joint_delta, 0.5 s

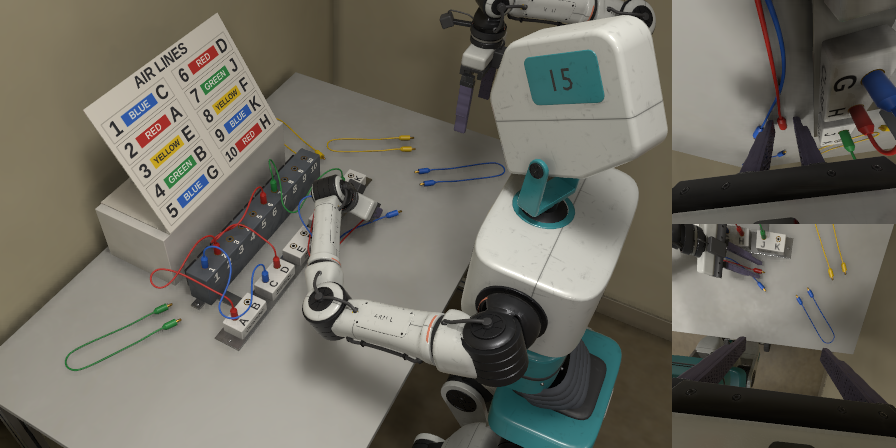R joints -4 123 38 114 -46 102 -139, 306 -316 304, 0 0 -100, 0 -100 0, 128. L joints 68 3 -76 69 -90 59 -39, 479 -195 18, -6 -67 -74, 100 -10 0, 32. Torso joints 305. Base. Camera -19 857 1173, 34 -60 -72, -87 -50 1

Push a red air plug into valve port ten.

R499501500499500500500500 L498499500492503502490468
